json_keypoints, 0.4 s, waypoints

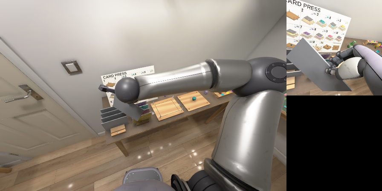R 412 33 1133, 4 29 -96, 87 -48 -11, 0, tips 13 35 104, 21 45 105, 8 44 105, -8 36 47. Base. Head -5 49. Camera 129 -8 1495, 66 -6 -75, -9 -100 0
{"arm": {"points": [406.8, -2.1, 1247.7, 402.9, 37.7, 1134.1, 420.3, 28.1, 1131.9], "thumb": [13.3, 34.6, 104.5], "index": [20.7, 44.7, 105.1], "middle": [7.5, 44.4, 105.4], "ring": [-8.3, 35.7, 47.2]}, "base": [0.0, 0.0, 0.000], "head": [-0.088, 0.850]}

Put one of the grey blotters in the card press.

{"arm": {"points": [403.1, -118.0, 1241.5, 427.8, -56.7, 1140.9, 435.1, -74.0, 1134.1], "thumb": [15.5, 56.7, 93.8], "index": [17.4, 35.0, 100.8], "middle": [4.2, 32.0, 98.5], "ring": [-8.3, 35.7, 47.1]}, "base": [0.0, -0.1, 0.000]}
